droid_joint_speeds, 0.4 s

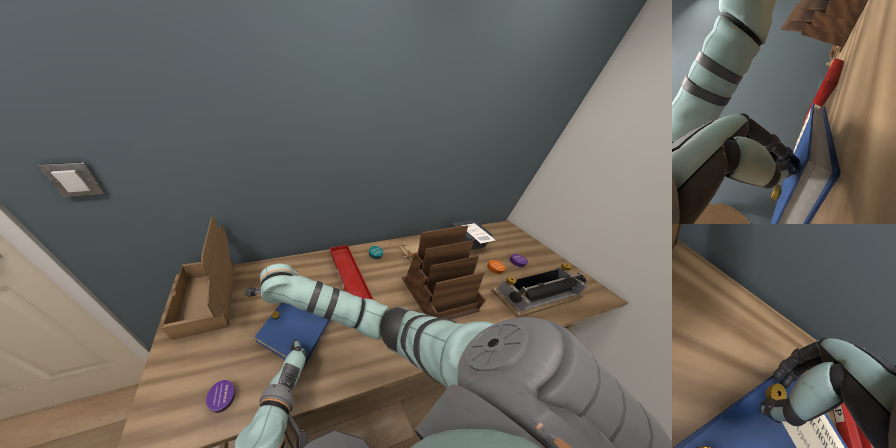R joints 32 23 -32 94 37 -120 119, 513 -212 46, 1 -1 -100, 72 -69 1, 25, tips 14 21 105, 20 57 105, 5 58 106. L joints 16 8 -64 96 -36 -35 47, 354 -143 40, 63 -29 -72, -33 73 -59, 0, tips 11 -39 102, 18 -43 106, 3 -42 106. Torso joints 283. Base. Camera 108 -53 644, 62 -49 -61, -59 -81 5

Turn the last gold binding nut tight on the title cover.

[0.07, 0.87, -0.43, 0.24, 0.33, 1.80, -1.97, 0.65, 0.000, 0.000, 0.000, 0.000, 0.000, 0.000, 0.000, -0.002, -0.002, 0.00, 0.00, 0.00, -0.01, -0.01, 0.01, 0.01, 1.00, 0.000, 0.000, 0.000, 0.000, 0.000, 0.000, 0.000, 0.000, 0.000, 0.002, 0.000, 0.000, 0.000]
